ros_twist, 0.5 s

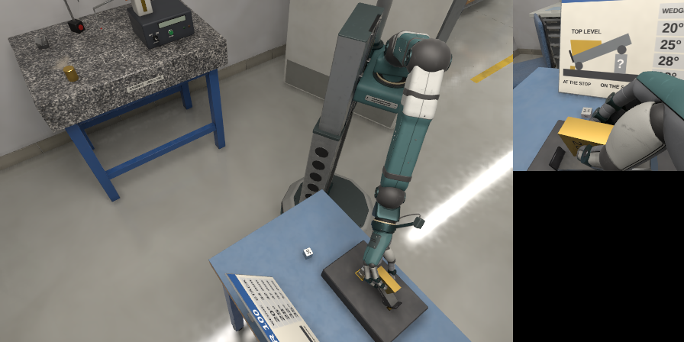R 249 -678 146, 61 -34 -71, -52 -85 -5, 19, tips 14 29 124, 21 62 125, 4 64 125. Base. Camera 68 -1118 1047, -27 55 -79, 89 45 0

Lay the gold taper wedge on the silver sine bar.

twist: {linear: {x: 0.046, y: -0.022, z: -0.070}, angular: {x: 0.04, y: -0.02, z: 0.04}}
gripper: {position: 0.004}
thumb: {thumb_x: 0.000, thumb_y: 0.000, thumb_z: 0.000}
index: {index_x: 0.000, index_y: 0.000, index_z: 0.000}
middle: {middle_x: 0.000, middle_y: 0.000, middle_z: 0.000}
cmd_vel: {linear: {x: 0.000, y: 0.000}, angular: {z: 0.000}}
